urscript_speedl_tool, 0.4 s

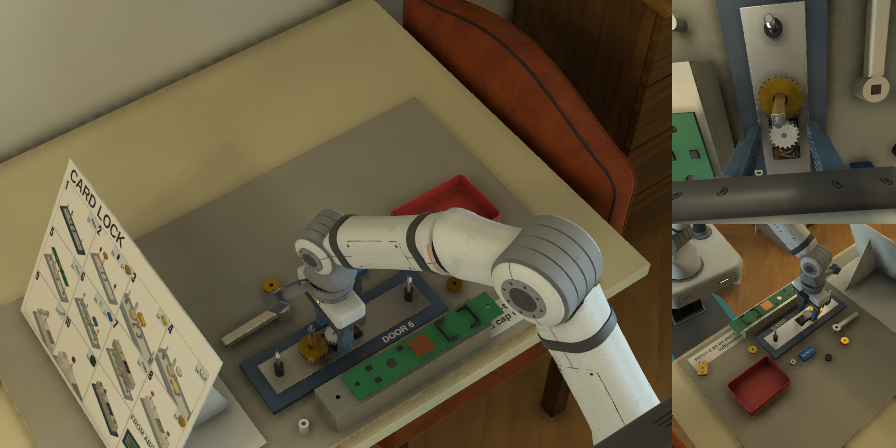R -49 1423 906, 1 100 0, -55 0 84, 48. Camera 2261, -3 79 62, 100 3 0

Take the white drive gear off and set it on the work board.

speedl(in_tool([0.000, 0.000, 0.001, 0.00, 0.00, 0.00]), a=5)
rq_move(199)
